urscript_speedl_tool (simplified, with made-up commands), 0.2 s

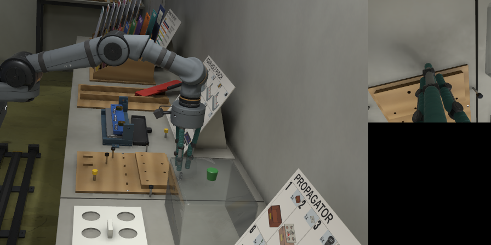R 73 696 1478, 0 100 0, 63 0 -77, 23. Base. Camera 742, 4 35 93, 99 -12 0

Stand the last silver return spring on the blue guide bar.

speedl(in_tool([0.003, -0.001, 0.001, 0.00, 0.00, 0.00]), a=5)
rq_move(209)
set_base([0.000, 0.000, 0.00])
